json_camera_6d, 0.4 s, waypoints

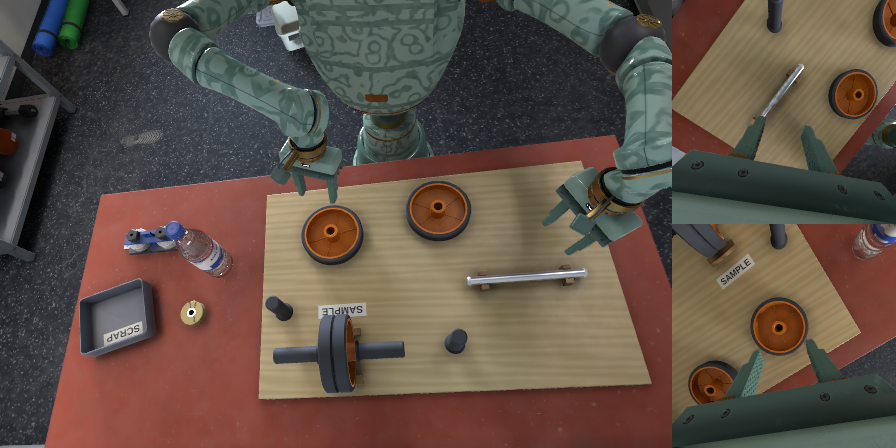R -38 -65 877, 9 58 81, -93 -24 28, 60. L 393 17 731, -9 46 88, -45 -81 38, 51. Base. Camera 937, -17 -40 -90
{"right": {"position": [-0.038, -0.065, 0.877], "rotation": [-0.359, 0.774, -0.521, -0.929, -0.245, 0.277], "gripper": 0.060}, "left": {"position": [0.393, 0.017, 0.731], "rotation": [-0.887, 0.364, -0.286, -0.453, -0.808, 0.376], "gripper": 0.051}, "base": [0.000, 0.000, 0.000]}

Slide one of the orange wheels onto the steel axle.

{"right": {"position": [-0.011, -0.035, 0.935], "rotation": [-0.437, 0.687, -0.580, -0.899, -0.312, 0.307], "gripper": 0.060}, "left": {"position": [0.459, 0.076, 0.804], "rotation": [-0.977, -0.063, -0.204, -0.029, -0.908, 0.419], "gripper": 0.051}, "base": [0.000, 0.000, 0.000]}
